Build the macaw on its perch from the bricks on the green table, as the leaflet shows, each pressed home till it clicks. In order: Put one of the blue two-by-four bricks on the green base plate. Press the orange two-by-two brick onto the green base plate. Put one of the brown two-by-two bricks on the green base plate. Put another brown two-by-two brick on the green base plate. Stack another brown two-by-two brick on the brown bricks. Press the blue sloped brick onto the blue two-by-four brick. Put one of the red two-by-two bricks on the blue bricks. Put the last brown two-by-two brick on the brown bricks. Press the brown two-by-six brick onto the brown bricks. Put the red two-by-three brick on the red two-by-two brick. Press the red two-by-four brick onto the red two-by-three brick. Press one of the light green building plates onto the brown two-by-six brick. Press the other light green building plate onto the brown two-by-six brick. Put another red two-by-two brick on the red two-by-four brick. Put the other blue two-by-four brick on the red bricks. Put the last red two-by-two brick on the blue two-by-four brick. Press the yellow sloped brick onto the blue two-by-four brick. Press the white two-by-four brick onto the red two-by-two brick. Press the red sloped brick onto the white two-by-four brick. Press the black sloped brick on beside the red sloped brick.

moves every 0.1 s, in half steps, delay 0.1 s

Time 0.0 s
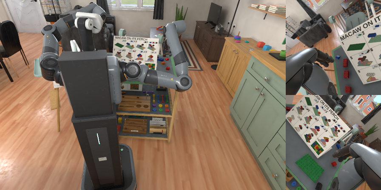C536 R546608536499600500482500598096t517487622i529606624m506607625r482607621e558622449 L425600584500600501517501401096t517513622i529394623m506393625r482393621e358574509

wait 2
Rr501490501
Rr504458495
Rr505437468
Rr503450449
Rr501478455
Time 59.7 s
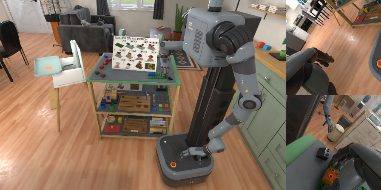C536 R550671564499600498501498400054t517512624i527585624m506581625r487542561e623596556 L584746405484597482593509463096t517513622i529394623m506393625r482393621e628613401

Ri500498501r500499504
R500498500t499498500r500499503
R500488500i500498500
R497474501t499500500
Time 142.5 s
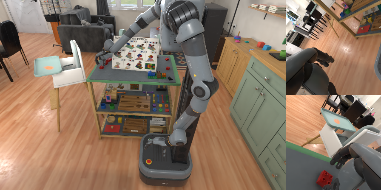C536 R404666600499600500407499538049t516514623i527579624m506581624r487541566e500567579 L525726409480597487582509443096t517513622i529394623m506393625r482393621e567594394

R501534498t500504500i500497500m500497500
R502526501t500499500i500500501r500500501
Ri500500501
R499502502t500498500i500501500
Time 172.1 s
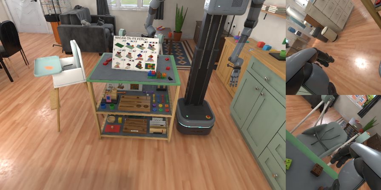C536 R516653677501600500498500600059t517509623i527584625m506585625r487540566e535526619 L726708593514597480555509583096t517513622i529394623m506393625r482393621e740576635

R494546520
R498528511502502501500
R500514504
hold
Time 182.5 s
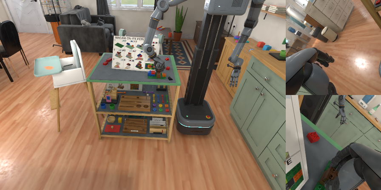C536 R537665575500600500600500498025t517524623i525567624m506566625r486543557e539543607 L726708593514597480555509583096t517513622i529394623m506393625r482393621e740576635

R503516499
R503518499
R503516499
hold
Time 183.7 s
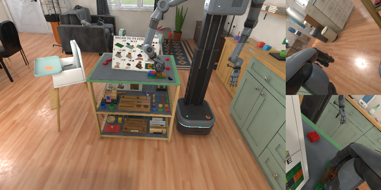C536 R537666575500600500600500498025t517524623i525566624m506566624r486543557e539544607 L726708593514597480555509583096t517513622i529394623m506393625r482393621e740576636

Rt500499500i500501500m500501500
Rt500499500i500501500m500501500
Rt500499500i500502500m500502500
Rt500499500i500503500m500503500
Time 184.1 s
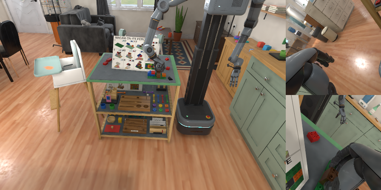C536 R538666575500600500600500498030t517521624i525568624m506567624r486543557e539544607 L726708593514597480555509583096t517513622i529394623m506393625r482393621e740576636

R500500500t500496500i501506500m500507500r500499501
Rt500491500i501511500m500512500r500499505
Rt500487500i501514500m500514500r500497507
Rt500491500i501510500r500498507
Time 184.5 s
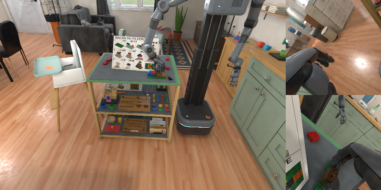C536 R538666575500600500600500498046t517515624i526577624m506577624r487542560e539544607 L726708593514597480555509583096t517513622i529394623m506393625r482393621e740576636

Rt500496500r500499505
Rm500502500
R500498500
R500486500
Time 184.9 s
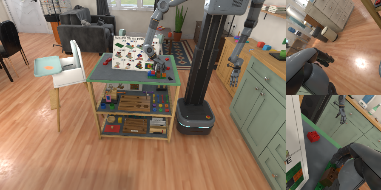C536 R538666575500600500600500498059t517508624i527584624m506584624r487540566e539544607 L726708593514597480555509583096t517513622i529394623m506393625r482393621e740576636

R500470500
R499444506500496500500
R498422518500494500500
R500404533500488500500
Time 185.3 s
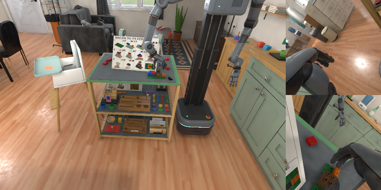C536 R537657576499600501600501500059t517508624i527584624m506585624r487540566e536537608 L726708593514597480555509583096t517513622i529394623m506393625r482393621e740576636

R500394545501482498500
R501392550501478498500
R504392554499474497500
R507394556499472497500
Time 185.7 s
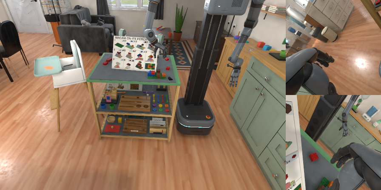C536 R538635586499600501599501514059t517508624i527584624m506585624r487540566e533513611 L726708593514597480555509583096t517513622i529394623m506393625r482393621e740576635

R511400561501470498500
R520410569501468498500
R531420578501468498500e539404475
R543440586501468498500
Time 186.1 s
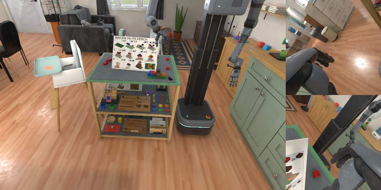C536 R541614600499600500594500535059t517508624i527584624m506585624r487540566e538486605 L726708593514597480555509583096t517513622i529394623m506393625r482393621e740576635

R549458592501466498500
R545468601501464498500
R531474602500466500500
R495474598500466500500
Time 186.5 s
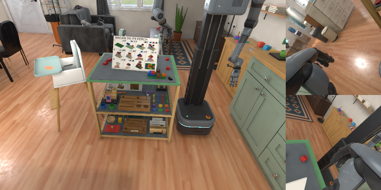C536 R551605620499600500582500558059t517508624i527584624m506585624r487540566e546473602 L726708593514597480555509583096t517513622i529394623m506393625r482393621e740576635

R460472593501464498500
R430480581503464499500
R418496571502464501500
R428532566500466500500
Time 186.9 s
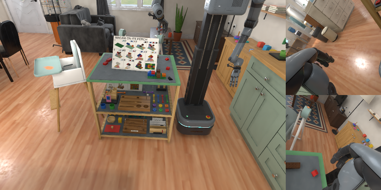C536 R541600639499600500563501577059t517508624i527584624m506585624r487540566e548469602 L726708593514597480555509583096t517513622i529394623m506393625r482393621e740576635

R446566563502466501500
R467590557502466501500
R483602550499468502500
R495608546499470502500
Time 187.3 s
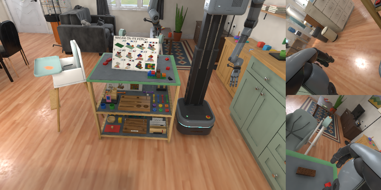C536 R531615652500600500542500591059t517508624i527584624m506585624r487540566e540481606 L726708593514597480555509583096t517513622i529394623m506393625r482393621e740576635

R500610542501472503500
R503614540501472503500
R504614538501474503500
R504608535501478503500
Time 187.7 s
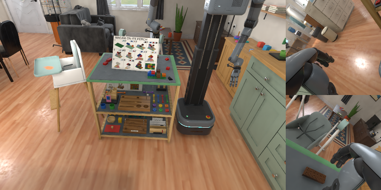C536 R531638662500600500521500598059t517508624i527584624m506585624r487540566e534504616 L726708593514597480555509583096t517513622i529394623m506393625r482393621e740576635

R505604534501480503500
R505588529501486503500
R505570522501490503500
R503548514502494501500
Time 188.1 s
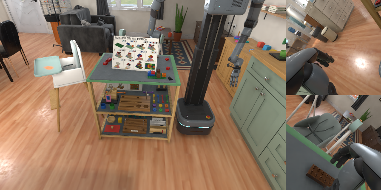C536 R531658669500600500507500600059t517508624i527584624m506585624r487540566e535525622 L726708593514597480555509583096t517513622i529394623m506393625r482393621e740576635

R503530507500496500500
R501514503
hold
hold
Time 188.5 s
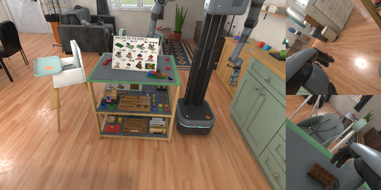C536 R532664671500600500504500600059t517508624i527584624m506585624r487540566e537533623 L726708593514597480555509583096t517513622i529394623m506393625r482393621e740576635

hold
R498508503500502500500t500505500i499494500m500495500
R497516508500504500500
R499524506t500505500m500495500
R498530503t500504500i500495500m500495500
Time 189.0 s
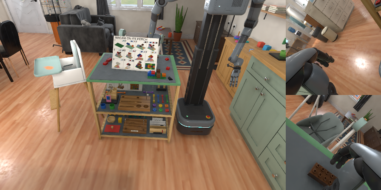C536 R531666671500600500506500600052t517512624i527580624m506581624r487540566e538535625 L726708593514597480555509583096t517513622i529394623m506393625r482393621e740576635

R499528502t500504500i500495500m500495500
R500520500t500504500i500495500m500495500
R501510498t500504500i500496500m500495500
R501504498t500504500i500496500m500495500
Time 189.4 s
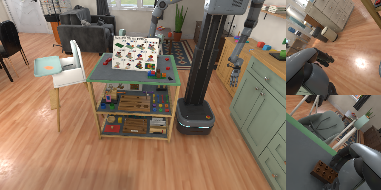C536 R531671672500600500506500600042t517516624i526574624m506575624r487540566e540540626 L726708593514597480555509583096t517513622i529394623m506393625r482393621e740576635

Rt500504500i500496500m500495500
Rt500504500i500496500m500495500
Rt500505500i500496500m500495500
Rt500505500i500496500m500495500
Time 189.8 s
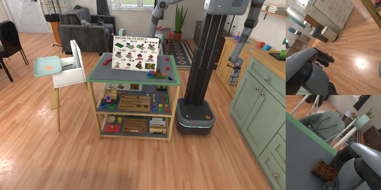C536 R531672672500600500506500600031t517521624i526569624m506569624r487540566e540540626 L726708593514597480555509583096t517513622i529394623m506393625r482393621e740576635

Rt500500499i500496500m500501500
Rt500507499i500498500m500497499
Rt501519496i499493498m500491497r500500498
R500498500t503530491i499488496m500486494r500500497
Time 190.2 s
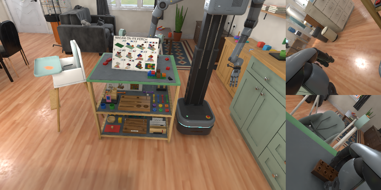C536 R531672672500600500506500600028t517522624i525567625m506567625r487540566e540540626 L726708593514597480555509583096t517513622i529394623m506393625r482393621e740576635

R500488500t504531489i499486495m500485493
R500470500t504532489i499484495m500483493r500500497
R501444498500504500500r500500497
R503418499500508500500
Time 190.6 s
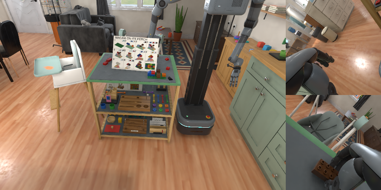C536 R531667671500600500506500600025t517525623i525567624m506566624r487540562e539537626 L726708593514597480555509583096t517513622i529394623m506393625r482393621e740576635

R507396497500514500500r500500497
R514386492500522500500
R529392480501526498500
R543402466499530497500r500501498
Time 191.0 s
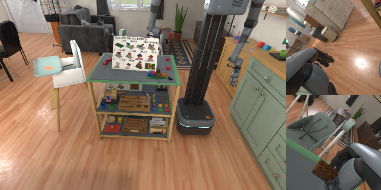C536 R533645671499600500519500598025t517524624i525566624m506566624r487540559e534517622 L726708593514597480555509583096t517513622i529394623m506393625r482393621e740576635

R561420448498534499500
R573438437500538500500
R578456428499538497500r500501499
R578464424499540497500
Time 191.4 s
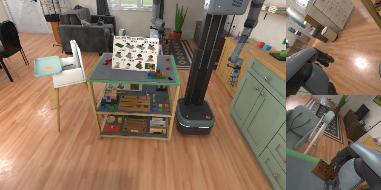C536 R546629659498600501543500590025t517524624i525566624m506566624r487541557e534499615 L726708593514597480555509583096t517513622i529394623m506393625r482393621e740576635

R573462421499542497500
R560456420498542499500
R532446419498542499500
R505442416499542497500
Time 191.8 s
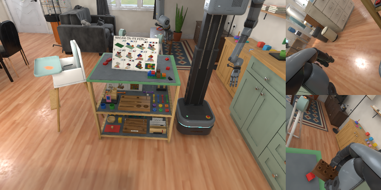C536 R560620642499600501568500573025t517524624i525566624m506566624r487542557e537489608 L726708593514597480555509583096t517513622i529394623m506393625r482393621e740576635

R479464409499542497500
R462492406498542499500
R456522404498542499500
R458542405498542499500
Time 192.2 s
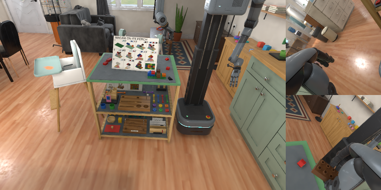C536 R555614623499600501588500548025t517524624i525566624m506566624r487542557e541480604 L726708593514597480555509583096t517513622i529394623m506393625r482393621e740576635

R462554406500540500500
R468558409499538502500
R470560408497536501500
R470562408497534501500
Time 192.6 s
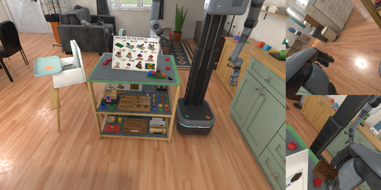C536 R548626603500600501598500521025t517524624i525566624m506566624r487542557e536492608 L726708593514597480555509583096t517513622i529394623m506393625r482393621e740576635

R469566407499532502500
R468568409500528500500e489594498
R470566413500522500500e498590485
R472562414499516502500
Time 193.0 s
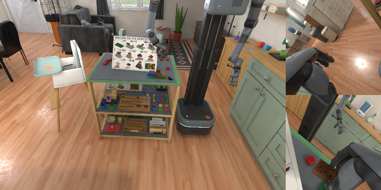C536 R541641584501600501600499499025t517524624i525566624m506566624r487542557e533511610 L726708593514597480555509583096t517513622i529394623m506393625r482393621e740576635

R477552427
R481542443499504502500
R487528464
R492516479
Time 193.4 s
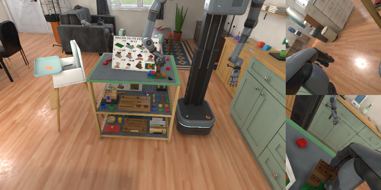C536 R536651569501600501600499492025t517524624i525566624m506566624r487542557e534529605 L726708593514597480555509583096t517513622i529394623m506393625r482393621e740576635

R496508491
hold
hold
hold
R506510499499498502500
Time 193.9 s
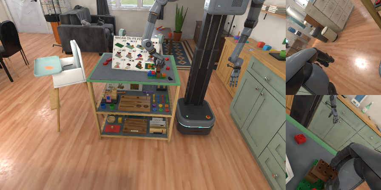C536 R535653567500600500600500493025t517524624i525566624m506566624r487542557e535532603 L726708593514597480555509583096t517513622i529394623m506393625r482393621e740576635

R510520499
R509526501500498500500
R504528500
R499524502
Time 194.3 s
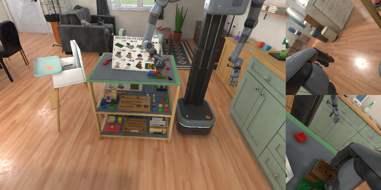C536 R537656567500600500600500494025t517524624i525566624m506566624r487542557e536535603 L726708593514597480555509583096t517513622i529394623m506393625r482393621e740576635

R496516500
R502506497
R510498495
R506500499
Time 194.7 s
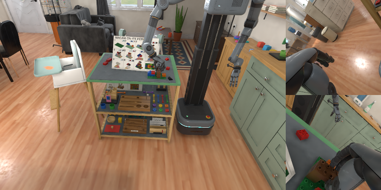C536 R537660567500600500600500494025t517524624i525566624m506566624r487542557e537539602 L726708593514597480555509583096t517513622i529394623m506393625r482393621e740576635

R496502507
R492500509
R492498509
R497500501
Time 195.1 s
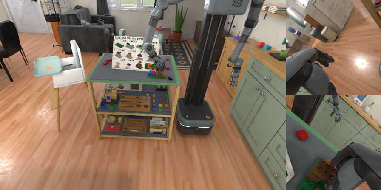C536 R537660567500600500600500494025t517524624i525566624m506566624r487542557e537539602 L726708593514597480555509583096t517513622i529394623m506393625r482393621e740576635

R505502492
R505500489
R504500490
R503500499
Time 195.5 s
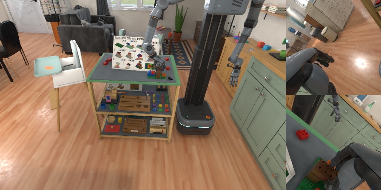C536 R537660567500600500600500494025t517524624i525566624m506566624r487542557e537539602 L726708593514597480555509583096t517513622i529394623m506393625r482393621e740576635

R503500507m500485494r500501500
R500502507
R498504503
R499508502
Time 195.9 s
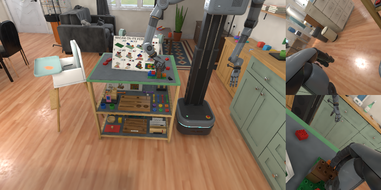C536 R537660567500600500600500494025t517524624i525566624m506566624r486543557e537539602 L726708593514597480555509583096t517513622i529394623m506393625r482393621e740576635

R499510502
R499512502
R499514502
hold
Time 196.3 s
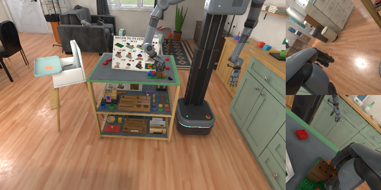C536 R537660567500600500600500494025t517524624i525566624m506566624r486543557e538540602 L726708593514597480555509583096t517513622i529394623m506393625r482393621e739576635

hold
R499518502
R499522502
R499524502
R499524502
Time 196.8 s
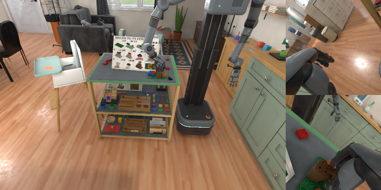C536 R537661567500600500600500494025t517524624i525566624m506566624r486543557e538540602 L726708593514597480555509583096t517513622i529394623m506393625r482393621e739576635

R499524502507500500500
R498522499510500499500
R498522503497500501500
R499522506486500500500
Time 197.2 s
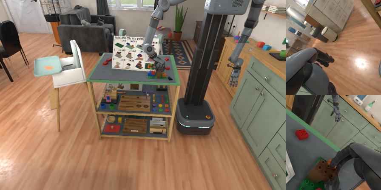C536 R537661567500600503600501494025t517524624i525566624m506566624r486543557e539542600 L726708593514597480555509583096t517513622i529394623m506393625r482393621e739576635

R499522506493500500500
R498520503504500500500
R497510501507498500500
R497500501
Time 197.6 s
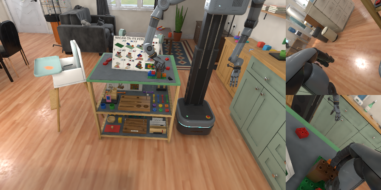C536 R537661567499600498600501494025t516524624i525566624m506566624r486543557e538541602 L726708593514597480555509583096t517513622i529394623m506393625r482393621e739576635

R497498501
hold
hold
hold
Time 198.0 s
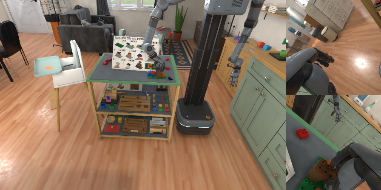C536 R537661567499600500600501495025t517524624i525566624m506566624r486543557e538540602 L726708593514597480555509583096t517513622i529394623m506393625r482393621e740576635

hold
hold
R500500500t502524493i499488497m500488496
Rt501508498i500496499m500496499
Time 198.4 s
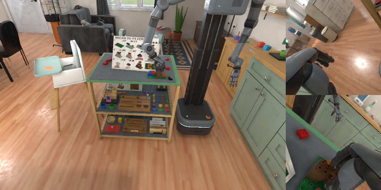C536 R537661567499600500600501495025t517524624i525566624m506566624r486543557e538540602 L726708593514597480555509583096t517513622i529394623m506393625r482393621e740576635

Rt500499500i500501500m500501500
Rt500499500i500501500
Rt500499500i500502500m500502500
Rt500499500i500502500m500502500
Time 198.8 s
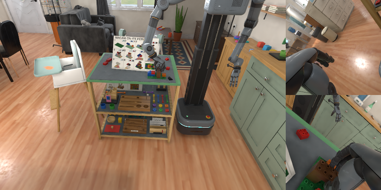C536 R537661567499600500600501495030t517521624i525568625m506568625r486543557e538540602 L726708593514597480555509583096t517513622i529394623m506393625r482393621e740576635

Rt500496500i501505500m500506500r500499501
Rt500491500i501510500m500511500r500499505
Rt500488500i501514500m500514500r500497507
Rr500498507
Rr500499505
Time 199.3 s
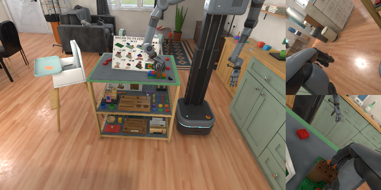C536 R537661567499600500600501495048t517514624i526578625m506579625r487541561e538540602 L726708593514597480555509583096t517513622i529394623m506393625r482393621e740576635

Rt500496500m500502500
Ri500501500
Rt500497500
R500498500
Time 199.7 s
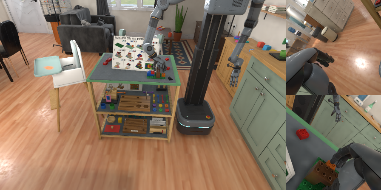C536 R537661567499600500600501495058t517510624i527584625m506584625r487540566e538540602 L726708593514597480555509583096t517513622i529394623m506393625r482393621e740576635

R500488500t501497499
R499472502
R498444503500496500500t500501500
R499418506500492500500
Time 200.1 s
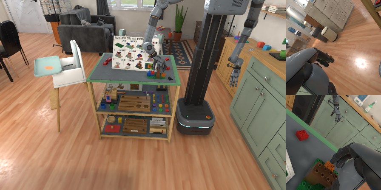C536 R537658567499600500600501494061t517507623i527584625m506584625r487540566e536537603 L726708593514597480555509583096t517513622i529394623m506393625r482393621e740576635

R496400510501482498500
R494392517501470498500
R492392524501462498500
R488394530501460498500
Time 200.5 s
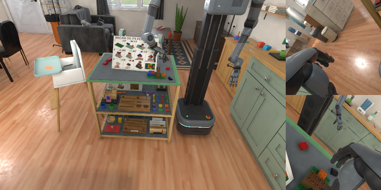C536 R536638570499600500600501508059t517509624i527584625m506584625r487540566e533517605 L726708593514597480555509583096t517513622i529394623m506393625r482393621e740576635

R482402543501458498500
R479410556501458498500
R478412557501462498500
R483412550503468499500
